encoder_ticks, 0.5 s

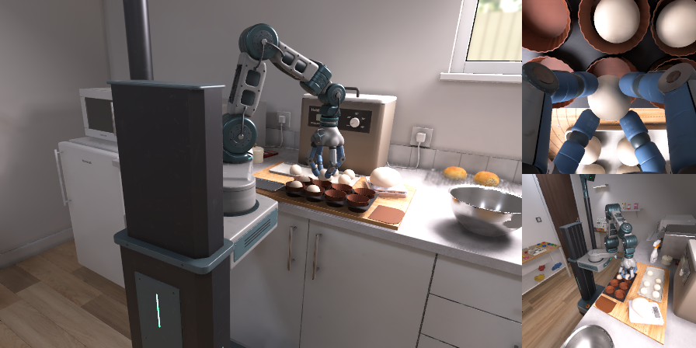R joints -27 72 7 120 0 53 -85, 435 -146 945, 0 0 -100, 75 66 0, 37, tips 0 -27 157, 27 0 158, 0 29 157, -27 0 157. Torso joints 581. Base. Camera -632 -446 1281, 85 43 -31, 46 -89 2
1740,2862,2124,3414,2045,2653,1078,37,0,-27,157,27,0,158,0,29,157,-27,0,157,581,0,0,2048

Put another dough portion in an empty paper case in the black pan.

1738,2860,2137,3422,2048,2634,1080,23,0,-26,156,22,0,156,0,26,156,-21,0,156,581,0,0,2048
